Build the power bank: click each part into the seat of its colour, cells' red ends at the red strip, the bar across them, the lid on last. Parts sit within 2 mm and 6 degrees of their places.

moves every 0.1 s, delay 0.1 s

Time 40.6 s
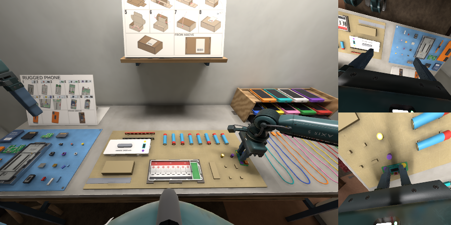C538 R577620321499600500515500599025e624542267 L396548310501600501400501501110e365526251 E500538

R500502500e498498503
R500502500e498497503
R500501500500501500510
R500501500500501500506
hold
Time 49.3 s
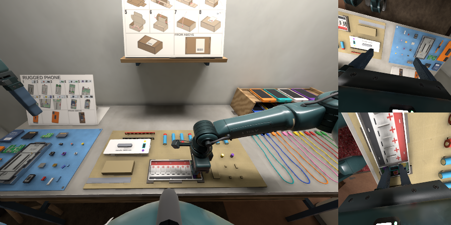C538 R523621307500600499498501600025e594541302 L396547311501600501400501501110e365526251 E500538

hold
R501516500
hold
hold
R501508500
R500502500499500500510
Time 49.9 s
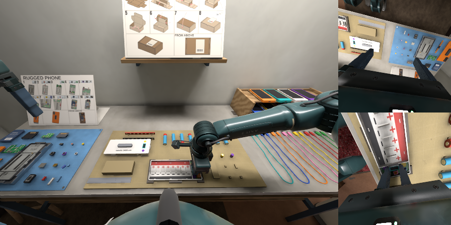C538 R523621307500600499498501600025e594541302 L396548311501600501400501501110e365527252 E500538

R500500500499500500507
hold
hold
R500500501
R500496501
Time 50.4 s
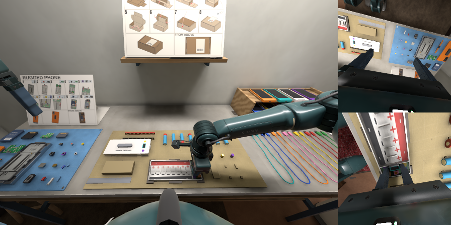C538 R523621306500600498498502600031e594540301 L396548310501600501400501501110e365526251 E500538

R501490501
R507482503500504500500
R516477506500510499494
R529480513500519499500
R542487519501527500500
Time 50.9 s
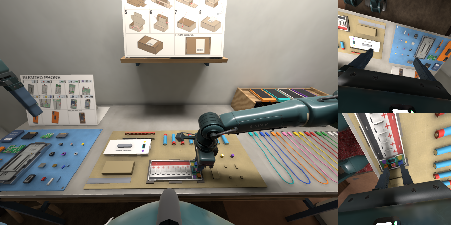C538 R527613308500600499508501600027e598537299 L396548310501600501400501501110e365526251 E500538

R548495521501532500500e534498470
R549501521500532500500e529499471
R544505519500529500500
R537508517500525499500
R526507512500518499500
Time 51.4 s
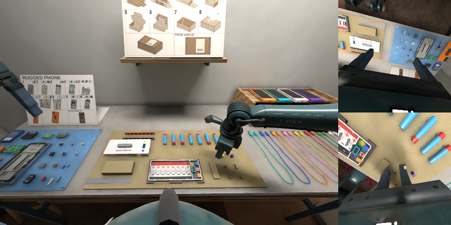C538 R551612319499600499559501581026e613536284 L396548310501600501400501501110e365526251 E500538

R516505507500511500500
R507502503
hold
hold
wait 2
R500506500
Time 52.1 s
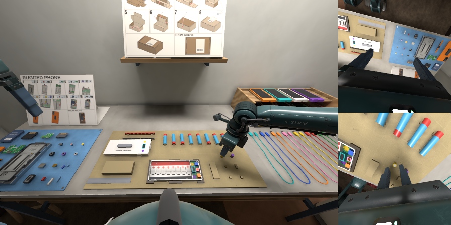C538 R557614322499600499570501572026e616538280 L396548310501600501400501501110e365526251 E500538

R500512500
R500514500
R500511500
R500508500
R500506500
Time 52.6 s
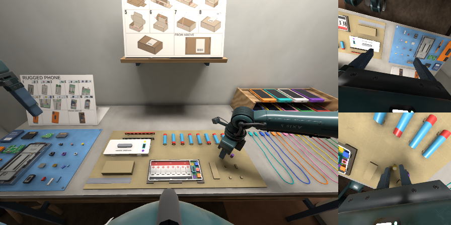C538 R557619322499600499569501572026e616540281 L396548310501600501400501501110e365526251 E500538

hold
R500502500500500500474
hold
hold
hold
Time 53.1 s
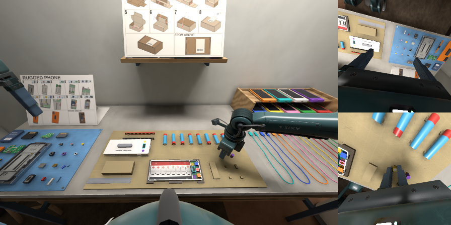C538 R557620322499600499569501572012e616540281 L396548310501600501400501501110e365526251 E500538

hold
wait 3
R500494500
R499488500500501500500
R494488498500505500500
R485491496500510500500
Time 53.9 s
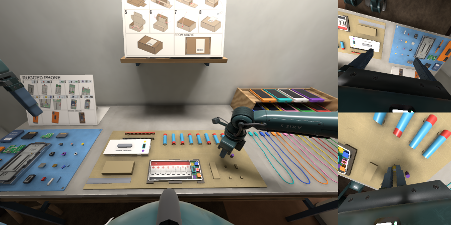C538 R556618322499600499570501572011e616540281 L396548310501600501400501501110e364526251 E500538

R469492493500519499500e484493519
R456492490500527500500e475492527
R450495488500531500500
R450500488500531500500
R455505488500529500500
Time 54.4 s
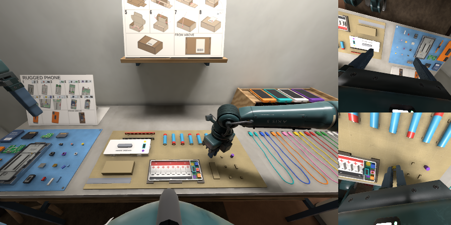C538 R537614317500600499593500536011e603537294 L396548310500600501400500501110e365526251 E500538

R461507490500525501500
R472507493500518501500
R483505496500512501500
R493502498
R498500500
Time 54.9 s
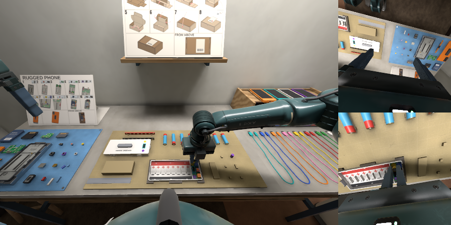C538 R522617313500600499600500503011e593540301 L396548310500600501400500501110e365526251 E500538

hold
hold
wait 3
R500502500
R501505500
R501508500500501499500
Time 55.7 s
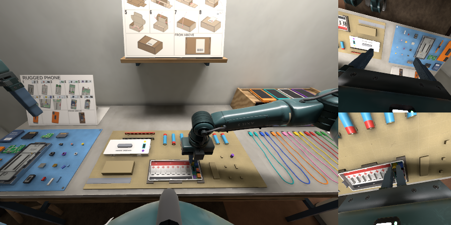C538 R521617313500600499600500502011e593540302 L396548310501600501400501501110e365526251 E500538

R500509500
R500507500500500500500
R500504500
R500502500
R500501500500500500510
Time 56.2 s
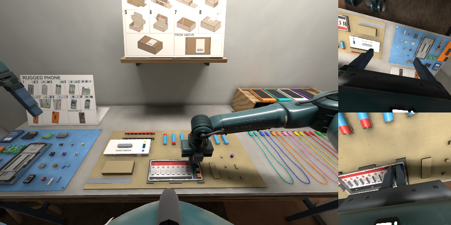C538 R521620313500600499600500501011e592542302 L396548310501600501400501501110e364526251 E500538

R500501500500500500506
hold
hold
R500500500
R500497500
R500494500
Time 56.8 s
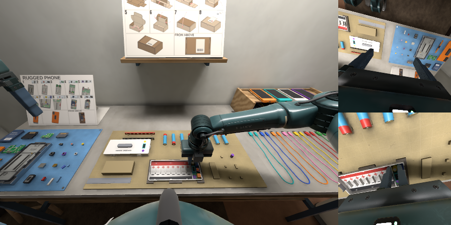C538 R522620313500600499600500501016e592542302 L396548310501600501400501501110e365526251 E500538

R500494500
R500497500500500500483
hold
hold
hold
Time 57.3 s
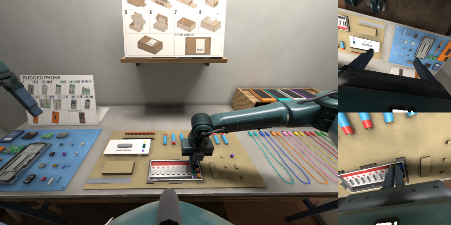C538 R522619313500600499600500501001e593541302 L396548310501600501400501501110e365526251 E500538

hold
R500504500
R500509500e499501501
R500512500
R500513500
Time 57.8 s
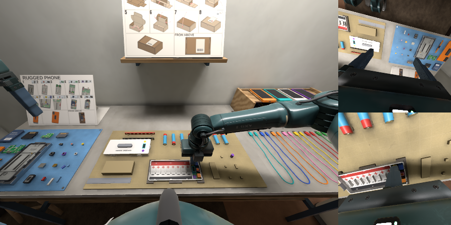C538 R521620313500600499600500501000e592541302 L396548310501600501400501501110e364526251 E500538

R500514500
R500516500
hold
hold
R501505500
R500495500
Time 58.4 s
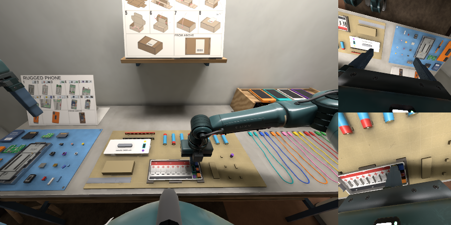C538 R521620314500600500600500501000e592541303 L396548311501600501400501501110e365527252 E500538

R500484500
R501476500
R509481501501496500500
R520489504500490500526
R540491508500481500500
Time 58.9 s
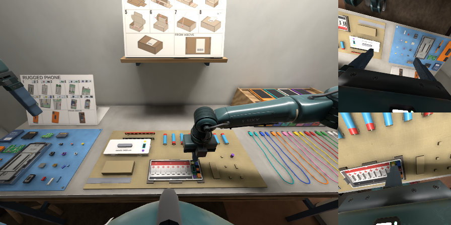C538 R524612313500600500600500505000e595537301 L396548310501600501400501501110e365526251 E500538

R558490511500473500500e543492464
R566494512500469500500
R565500512500468500500
R559506511500470499500
R551510509500474499500
